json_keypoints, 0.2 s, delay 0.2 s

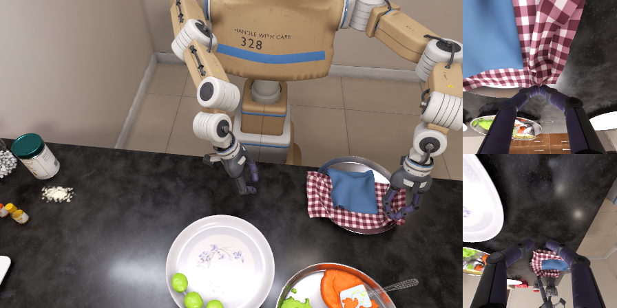R 553 -16 90, 4 44 -90, -99 11 1, 21, tips 0 -19 146, 0 18 147. L 585 367 56, 35 -2 -94, 5 100 0, 0, tips 0 7 147, 0 -7 148. Camera 1024 -19 867, -58 -7 -81, -11 99 0
{"right": {"points": [548.4, -68.7, 197.7, 573.5, -18.1, 89.9, 533.2, -13.8, 90.2], "thumb": [0.0, -18.9, 146.0], "index": [0.0, 18.2, 146.6]}, "left": {"points": [543.2, 369.3, 168.6, 586.0, 377.0, 56.3, 585.0, 357.0, 56.3], "thumb": [0.0, 7.0, 147.2], "index": [0.0, -7.3, 148.0]}}

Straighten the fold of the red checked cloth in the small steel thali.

{"right": {"points": [548.2, -68.8, 197.7, 573.3, -18.1, 89.9, 533.0, -13.9, 90.2], "index": [0.0, 18.8, 146.7]}, "left": {"points": [544.4, 372.7, 174.2, 587.4, 380.5, 61.9, 586.4, 360.6, 61.9], "thumb": [0.0, -8.9, 139.2], "index": [0.0, 15.6, 136.1]}}
